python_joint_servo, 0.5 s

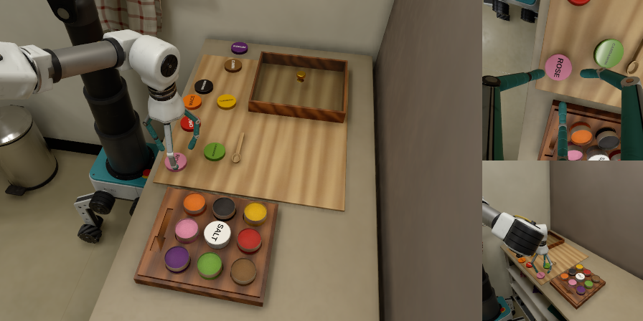R joints 55 75 -95 132 55 -69 80, 355 -318 73, 1 -1 -100, 96 -26 1, 71, tips 0 -42 199, 36 21 199, -36 21 199. Torso joints 517. Base. Camera 650 -950 870, -12 62 -78, 98 19 -1
arm.servo_j([0.959, 1.305, -1.654, 2.310, 0.953, -1.211, 1.398])
arm.gripper.move(0.071)
arm.move_thumb(0.000, -0.042, 0.199)
arm.move_index(0.036, 0.021, 0.199)
arm.move_middle(-0.036, 0.021, 0.199)
torso.move(0.517)
base.move(0.000, 0.000, 0.000)

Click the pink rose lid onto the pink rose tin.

arm.servo_j([0.901, 1.265, -1.679, 2.294, 0.875, -1.183, 1.452])
arm.move_thumb(0.000, -0.042, 0.200)
